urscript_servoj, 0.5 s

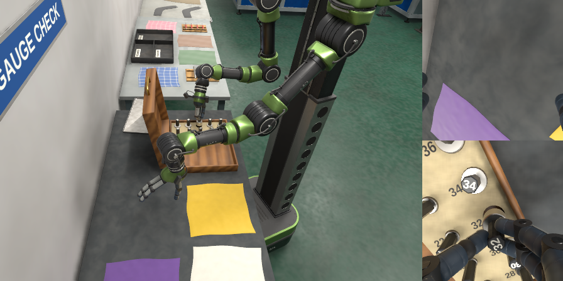R joints 11 -21 120 34 -80 121, 363 -217 90, -4 0 -100, -67 -75 3, 5, tips 0 -11 144, 12 11 146, -12 12 146. L joints 0 37 56 0 -104 0, 727 221 135, 48 0 -88, -88 0 -48, 126, tips 0 75 145, 12 -74 147, -12 -74 147. Torso joints 781. Base. Camera 919 875 1015, -38 -65 -66, -89 45 7
servoj([0.1982, -0.3623, 2.0914, 0.5899, -1.3969, 2.1069]) # right
rq_move(244) # right
set_thumb([0.000, -0.011, 0.144]) # right
set_index([0.012, 0.011, 0.146]) # right
set_middle([-0.012, 0.012, 0.146]) # right
servoj([-0.0001, 0.6468, 0.9741, 0.0001, -1.8189, 0.0003]) # left
rq_move(0) # left
set_thumb([0.000, 0.075, 0.145]) # left
set_index([0.012, -0.074, 0.147]) # left
set_middle([-0.012, -0.074, 0.147]) # left
set_torso([0.781])
set_base([0.000, 0.000, 0.0000])

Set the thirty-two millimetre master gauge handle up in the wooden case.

servoj([0.1991, -0.3593, 2.0809, 0.5907, -1.3913, 2.1019]) # right
rq_move(255) # right
set_thumb([0.000, 0.004, 0.137]) # right
set_index([0.012, -0.005, 0.139]) # right
set_middle([-0.012, -0.001, 0.141]) # right
set_base([0.000, 0.000, -0.0003])
